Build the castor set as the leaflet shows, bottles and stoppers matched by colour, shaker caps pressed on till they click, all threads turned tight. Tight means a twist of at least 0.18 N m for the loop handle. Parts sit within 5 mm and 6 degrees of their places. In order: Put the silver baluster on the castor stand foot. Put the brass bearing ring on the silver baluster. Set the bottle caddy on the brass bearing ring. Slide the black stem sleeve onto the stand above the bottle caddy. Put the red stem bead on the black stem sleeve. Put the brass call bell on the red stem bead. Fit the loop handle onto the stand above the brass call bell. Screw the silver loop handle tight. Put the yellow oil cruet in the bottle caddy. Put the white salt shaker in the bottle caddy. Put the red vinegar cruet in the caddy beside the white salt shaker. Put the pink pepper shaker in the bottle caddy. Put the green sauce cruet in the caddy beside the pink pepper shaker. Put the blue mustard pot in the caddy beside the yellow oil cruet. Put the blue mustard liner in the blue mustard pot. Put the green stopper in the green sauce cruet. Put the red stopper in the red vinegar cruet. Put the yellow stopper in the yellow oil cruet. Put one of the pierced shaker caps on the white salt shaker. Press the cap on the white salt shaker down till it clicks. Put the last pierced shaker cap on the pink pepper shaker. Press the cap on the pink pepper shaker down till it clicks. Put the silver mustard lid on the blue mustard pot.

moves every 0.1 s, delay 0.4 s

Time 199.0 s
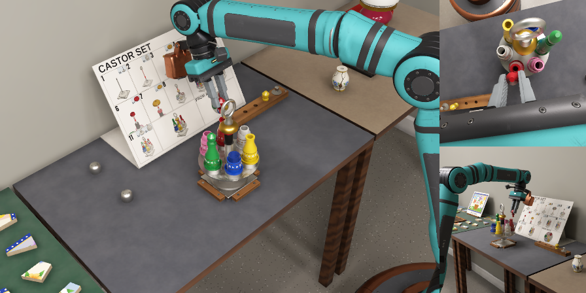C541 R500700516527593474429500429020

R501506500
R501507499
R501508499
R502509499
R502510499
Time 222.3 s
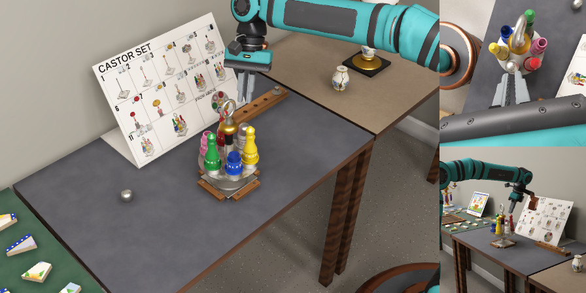C541 R510695515493593463402500521010

R434521471499465501500
R436524471499467501500
R439527472499471500500
R445527473500478500500
R450528475500485500500
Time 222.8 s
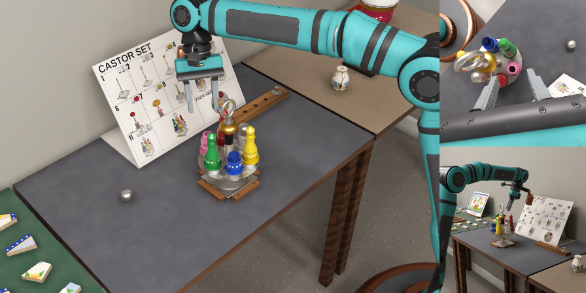C541 R482699506511593465404500471051

R452531476
R450536475
R450543475
R454547476
R464548481
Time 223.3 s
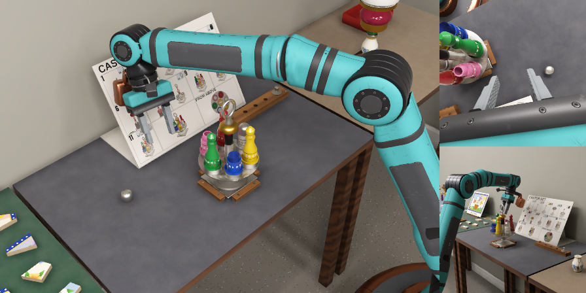C541 R457712495522593470418501442051

R474545486
R486535492500500501500
R494525496
R499513498
hold
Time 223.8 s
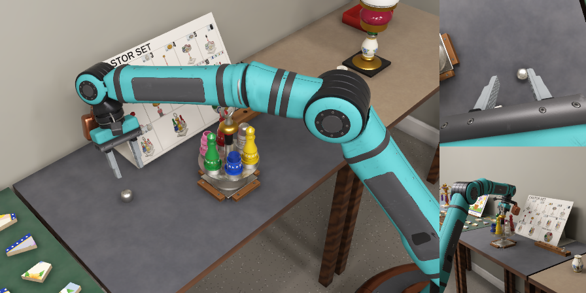C541 R439732486522593470418501442051

hold
hold
hold
hold
R500505501
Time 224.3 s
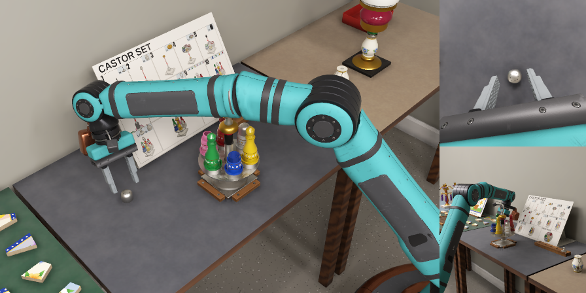C541 R437739485522593470419500442051

R500513501
R500521501
R501522500
R501518500
R501513500
hold
R501502499500500500460
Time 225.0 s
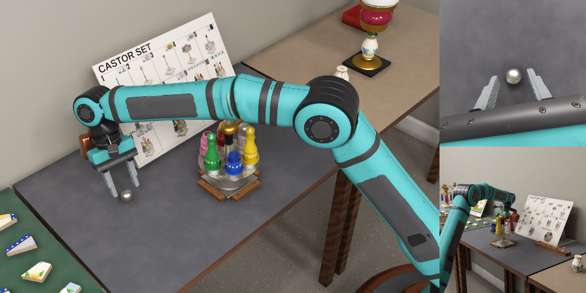C541 R436745485522593470418500442051

R501499499500500500460
R501498499500500500460
hold
R501496500
R501487500
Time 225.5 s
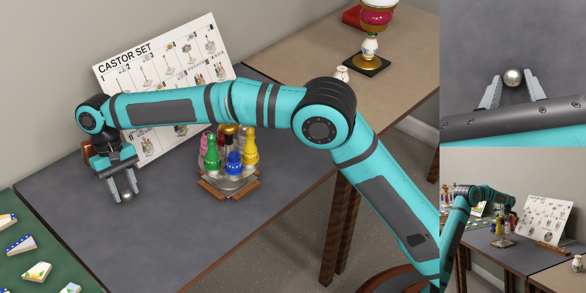C541 R437749485522593470418500442030

R502475500
R506459502
R513448504500499500500
R528443511500497500500
R543442518500495500500
R557446524500493500500
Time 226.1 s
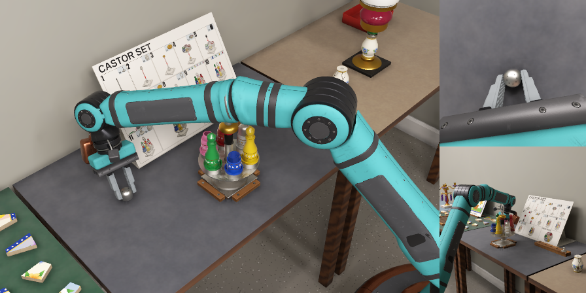C541 R437744486522593470418500442030

R564450528500492500500
R568457528500492500500
R569463529500492500500
R565471527500493500500
R558480525500494499500
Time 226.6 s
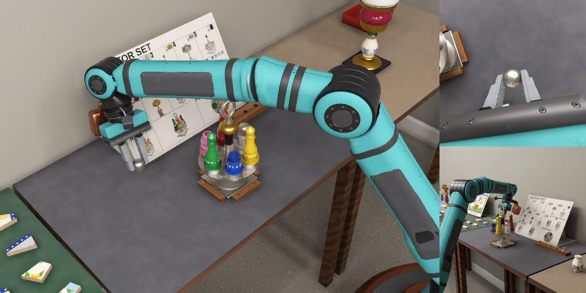C541 R452721492523593471422500437030

R545491519
R531499513
R517501507
hold
hold
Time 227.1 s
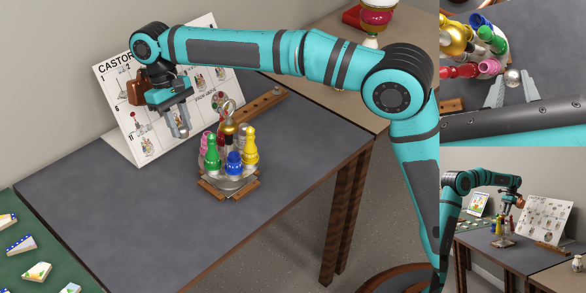C541 R479708503526593473429499430030

hold
R510500499
R517502498
R519504498500500501500
R513504498
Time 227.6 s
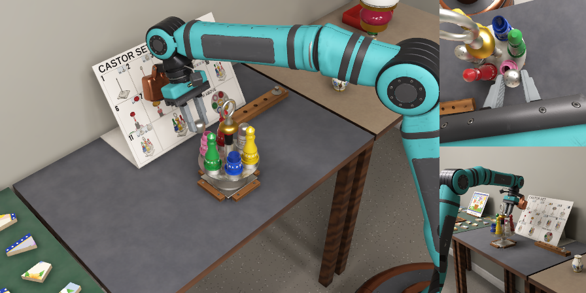C541 R485709506527593473430500429030

R506506499
R502507500
R501507500
R501508500
R502508500
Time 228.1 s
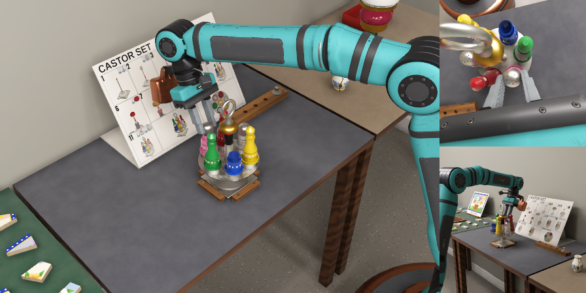C541 R490711505526593473430500429030

R502507500
R501504500
hold
hold
R501500499500500500510
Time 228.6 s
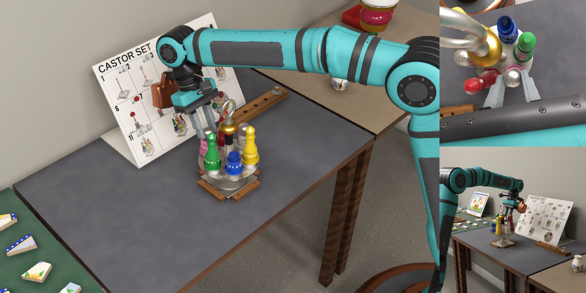C541 R490715506526593473430500429030

R502497500500500500509
R502489500
R502480499
R504478497
R506481495
R506489495
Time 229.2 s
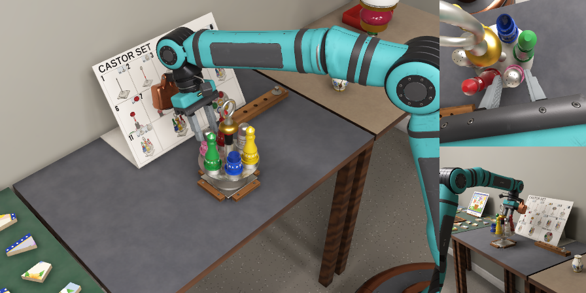C541 R490715506527593473430500429039

R504494497
hold
R501498500500500500471
hold
hold
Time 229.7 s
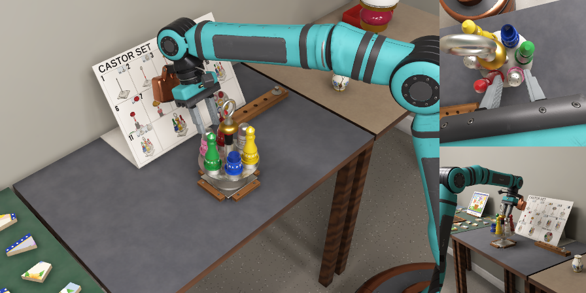C541 R491708504527593473430500429039

hold
R501500499
R501503499
R502506499
R502509499
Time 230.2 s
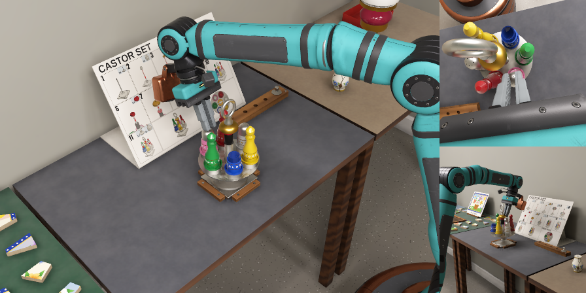C541 R491708504527593473430500429010

R502509499
R502512499
R503514498
R503514498
hold
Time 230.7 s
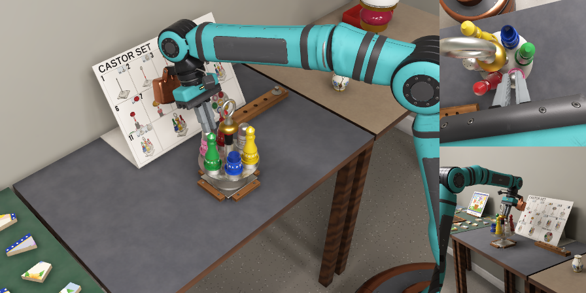C541 R492710504526593473430500429010

hold
R502505499
R501496500
R501485500
R501474500
R503466499
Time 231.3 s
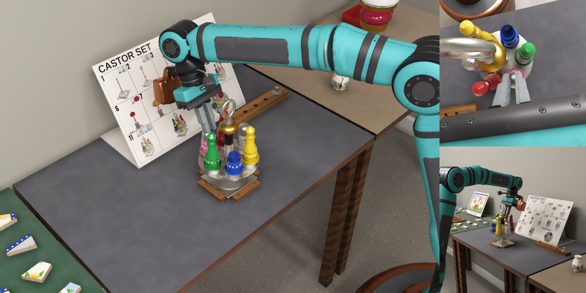C541 R492710504526593474430499429010

R505466501
R512474510
R522482523
R534491540
R543497552500500500524
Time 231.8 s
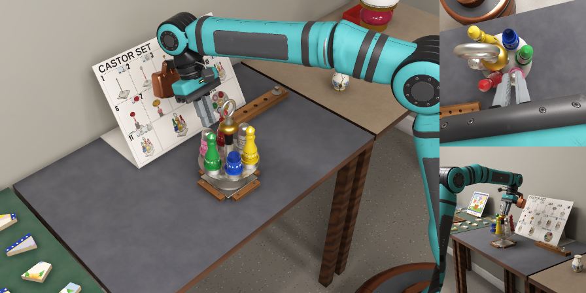C541 R492702504526593473430500429010

R547502560
R549506563
R548509564
R547512564
R546515564
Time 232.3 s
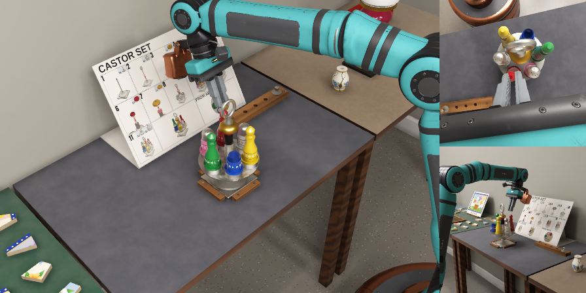C541 R503697518526593473429500429026

R545518564
R544521565
R541524565
R538528565
R535532564
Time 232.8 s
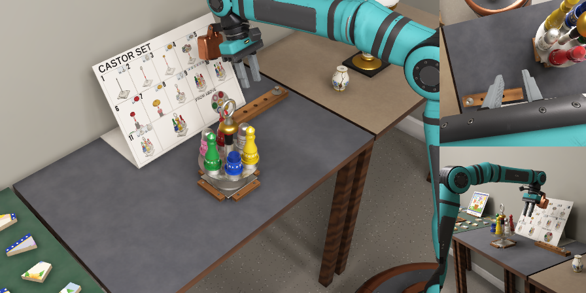C541 R523702546526593473429499429034

R530538563
R524543560
R513546551
R504545539
R497536525
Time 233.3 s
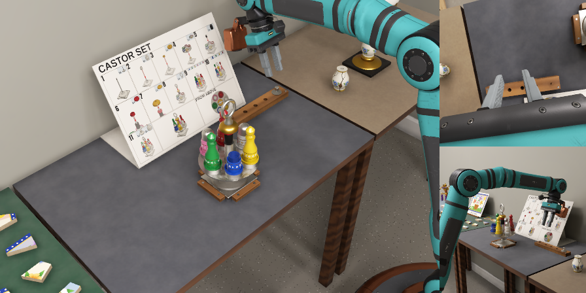C541 R540714573526593473429499429034

R495525514
R496513506
hold
hold
hold
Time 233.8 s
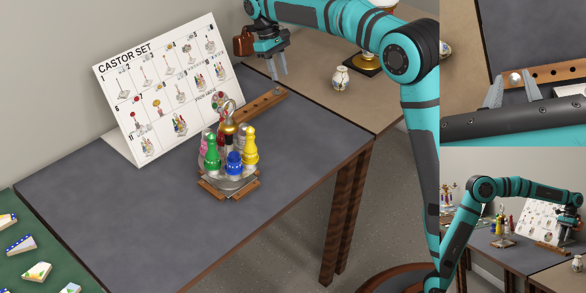C541 R544732592527593473429500429034

R500510500
R500519500
R500524500
R501519499
R501510499
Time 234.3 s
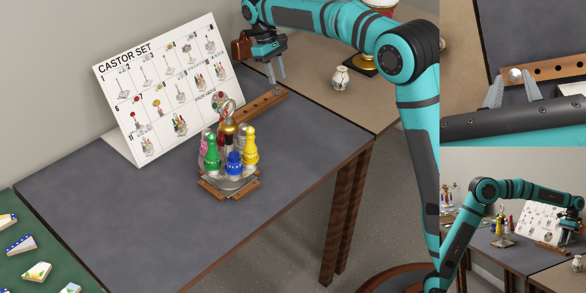C541 R543735593527593474430500429034

R501503499501500501494
hold
R501498499500500500494
hold
R501499500500500500494
